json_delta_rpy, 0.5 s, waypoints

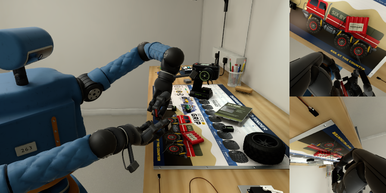R 536 289 1008, 32 90 29, -54 42 -73, 10, tips 12 29 123, 25 65 125, 6 45 63, -14 42 57. L 478 299 1014, 21 -85 -48, 40 -38 84, 0, tips 17 -36 107, 24 -52 109, 6 -44 68, -13 -42 60. Camera 907 -133 1333, -69 63 -37, 68 73 -3

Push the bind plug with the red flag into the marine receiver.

{"right": {"position": {"x": 0.1, "y": -0.2, "z": 0.0}, "grip": 0.00, "thumb": {"thumb_x": 7.1, "thumb_y": 23.9, "thumb_z": -8.0}, "index": {"index_x": -1.9, "index_y": -25.1, "index_z": -10.0}, "middle": {"middle_x": 0.0, "middle_y": 0.0, "middle_z": -0.1}, "ring": {"ring_x": 0.2, "ring_y": -0.8, "ring_z": 0.6}}, "left": {"position": {"x": 22.2, "y": -20.8, "z": -0.8}, "rotation": {"roll": -4.0, "pitch": -0.9, "yaw": 0.5}, "thumb": {"thumb_x": 1.3, "thumb_y": -3.0, "thumb_z": -1.3}, "index": {"index_x": 0.1, "index_y": 3.3, "index_z": -1.7}, "middle": {"middle_x": 0.0, "middle_y": -0.4, "middle_z": 0.0}, "ring": {"ring_x": 0.1, "ring_y": 0.2, "ring_z": -0.6}}}
